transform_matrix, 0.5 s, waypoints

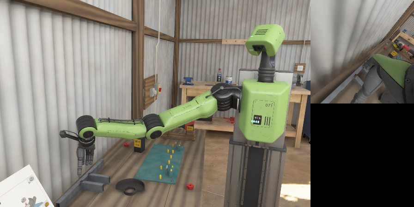R 419 -673 923, 14 -5 -99, -87 -47 -10, 96, tips 15 -12 123, 21 106 124, 4 106 125, -13 107 122. Base. Camera 1194 -45 1405, -91 -36 -21, -37 93 2
matrix: 0.464 -0.874 0.144 0.419 -0.879 -0.475 -0.049 -0.673 0.111 -0.103 -0.988 0.923; gripper: 0.096; thumb: 0.015 -0.012 0.123; index: 0.021 0.106 0.124; middle: 0.004 0.106 0.125; ring: -0.013 0.107 0.122
base: 0.000 0.000 0.000

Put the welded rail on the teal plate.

matrix: 0.153 -0.988 0.004 0.350 -0.968 -0.150 -0.199 -0.683 0.197 0.026 -0.980 0.865
